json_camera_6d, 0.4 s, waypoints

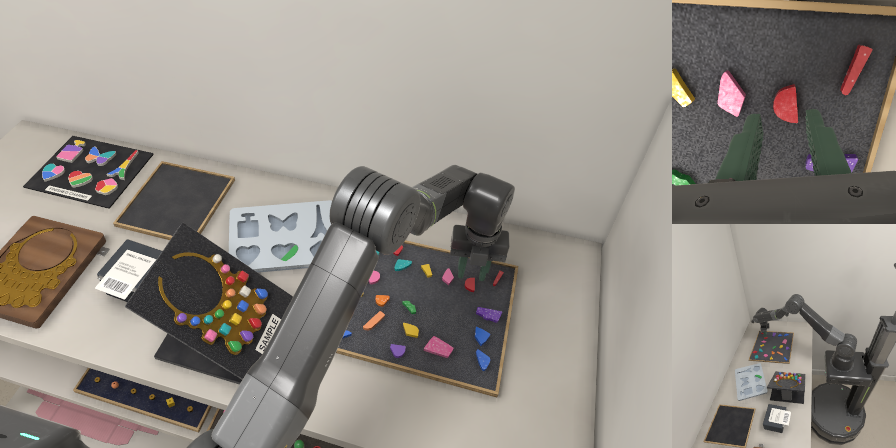R 292 105 1305, 1 69 73, 98 12 -12, 33. Base. Camera 1084, -2 -68 -73
{"arm": {"position": [0.292, 0.105, 1.305], "rotation": [0.174, -0.718, 0.674, 0.985, 0.122, -0.124], "gripper": 0.033}, "base": [0.000, 0.000, 0.000]}

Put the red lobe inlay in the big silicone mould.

{"arm": {"position": [0.294, 0.107, 1.306], "rotation": [0.175, -0.718, 0.673, 0.985, 0.121, -0.127], "gripper": 0.033}, "base": [0.000, 0.000, 0.000]}
